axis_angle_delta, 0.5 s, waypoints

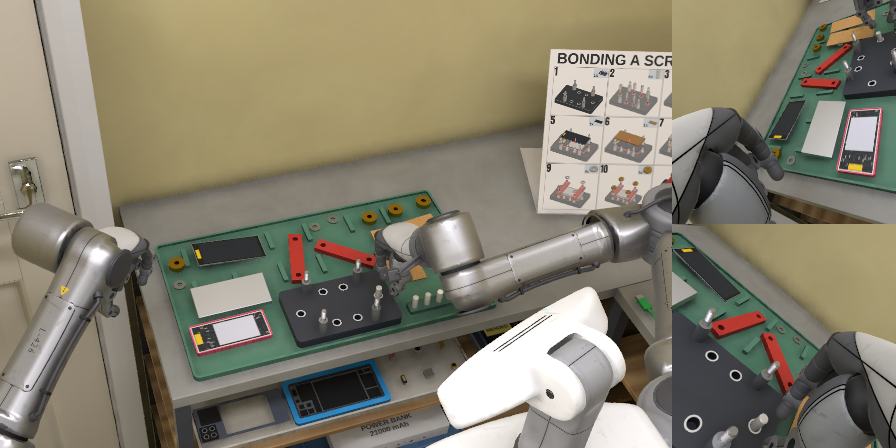R 593 -73 912, 5 1 -100, 99 11 5, 8, tips 16 34 134, 16 69 135, 7 47 73, -11 45 66. L 605 338 998, 0 0 -100, -71 71 0, 33, tips 13 -16 129, 16 -84 129, 7 -47 80, -10 -43 71. Base. Camera -352 407 2049, 67 -27 -69, -33 -94 5

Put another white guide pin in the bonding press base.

right position: -2.3 -4.1 -0.6; rotation: 0.00 0.00 1.00 23.7; gripper: 1.2; thumb: -0.1 -0.2 0.0; index: 0.0 0.2 0.0; middle: -0.1 -0.1 0.6; ring: 0.0 -0.2 0.5
left position: 0.0 -0.1 0.0; rotation: 0.37 0.63 0.68 0.2; gripper: 3.2; thumb: 0.0 0.0 -0.2; index: 0.0 -0.1 -0.1; middle: 0.0 0.0 0.0; ring: -0.1 0.0 0.1
base: 0.0 0.0 0.0
